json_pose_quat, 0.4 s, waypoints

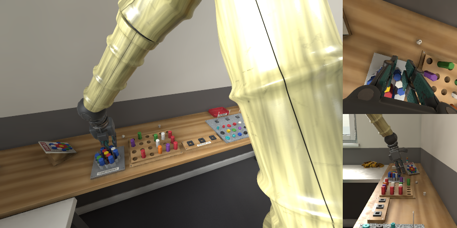R 632 182 74, 30 3 -95, 14 -99 1, 23. Camera 138 -17 511, 83 -16 -53, -19 -98 0
{"arm": {"position": [0.632, 0.182, 0.074], "rotation": [0.007, -0.986, -0.070, -0.150], "gripper": 0.023}}

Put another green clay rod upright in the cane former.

{"arm": {"position": [0.632, 0.180, 0.095]}}
